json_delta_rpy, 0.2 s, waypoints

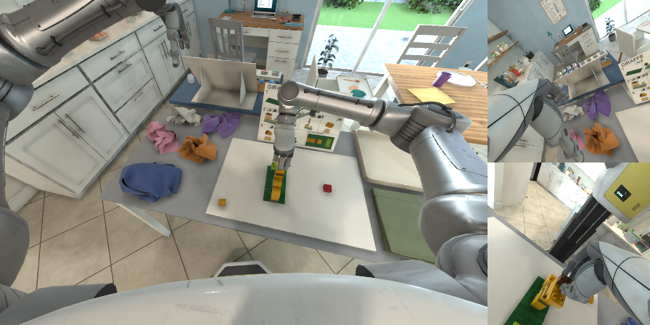R 497 -173 208, -4 1 -100, -97 23 4, 13, tips 16 37 133, 26 66 135, 6 66 135, -11 46 60. L 688 141 515, 0 0 -100, -100 0 0, 104, tips 9 10 133, 25 -112 135, 6 -113 135, -11 -113 131. Base. Camera 129 -4 723, 59 -4 -80, -6 -100 0

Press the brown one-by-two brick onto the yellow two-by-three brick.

{"right": {"position": {"x": 0.5, "y": -0.2, "z": 0.9}, "grip": 0.13, "thumb": {"thumb_x": 0.1, "thumb_y": -0.5, "thumb_z": 0.1}, "index": {"index_x": -0.1, "index_y": -0.8, "index_z": -0.3}, "middle": {"middle_x": 0.0, "middle_y": 1.0, "middle_z": 0.0}, "ring": {"ring_x": 0.0, "ring_y": -0.2, "ring_z": 0.3}}, "left": {"position": {"x": 0.4, "y": -0.5, "z": 0.2}}, "base": {"forward": 0.0, "left": 0.1, "turn_left": 0.0}}
